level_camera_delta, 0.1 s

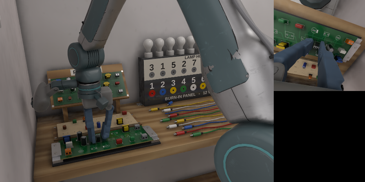R -138 365 670, 1 100 0, -94 1 -33, 20. Base. Camera 398, -1 32 95, 100 3 0

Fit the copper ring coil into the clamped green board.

R500487500500500500500 B500500500
